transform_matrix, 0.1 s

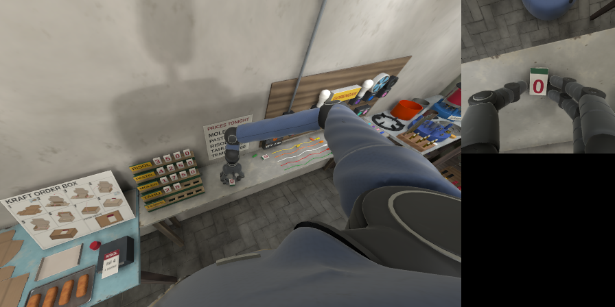R 612 -225 23, 0 0 -100, 26 97 0, 41, tips 0 -32 176, 15 31 178, -15 31 178. Base. Head -21 49. Camera 130 -35 884, 61 -23 -76, -36 -93 0
matrix: -0.965 0.262 -0.003 0.612 0.262 0.965 0.002 -0.225 0.004 0.001 -1.000 0.023; gripper: 0.041; thumb: 0.000 -0.032 0.176; index: 0.015 0.031 0.178; middle: -0.015 0.031 0.178
base: 0.000 0.000 0.000
head: -0.363 0.851

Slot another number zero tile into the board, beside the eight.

matrix: -0.965 0.261 -0.002 0.612 0.261 0.965 0.002 -0.226 0.003 0.001 -1.000 0.019; gripper: 0.034; thumb: 0.000 -0.027 0.175; index: 0.015 0.027 0.177; middle: -0.015 0.027 0.177
